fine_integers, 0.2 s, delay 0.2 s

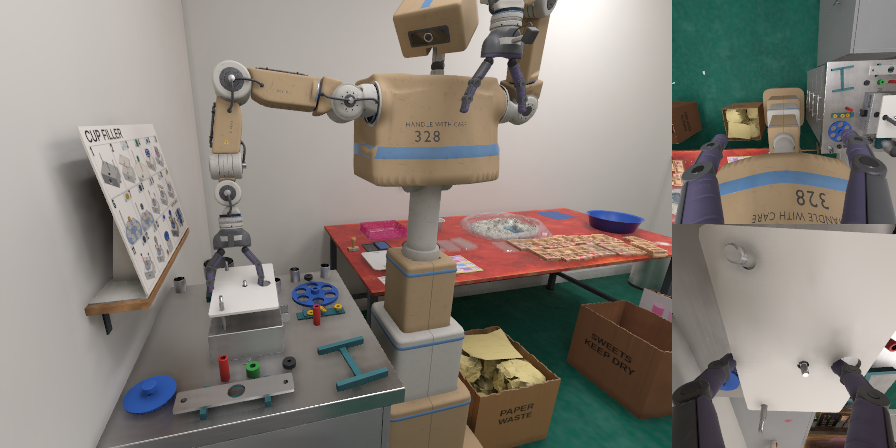R 137 -605 1004, 25 0 -97, 1 100 1, 106, tips 0 -62 146, 0 61 147. L 283 -16 1440, 0 0 -100, 0 -100 0, 126, tips 0 75 146, 0 -74 147. Base. Camera 941 -549 1409, -92 24 -30, 25 97 0
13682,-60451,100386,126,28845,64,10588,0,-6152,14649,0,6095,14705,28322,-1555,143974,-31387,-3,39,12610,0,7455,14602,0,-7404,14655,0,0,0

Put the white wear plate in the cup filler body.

13633,-60413,96196,135,28836,34,9137,0,-4382,14821,0,3362,14842,28333,-1564,143966,-31384,-3,42,12610,0,7456,14602,0,-7404,14655,-5,1,0
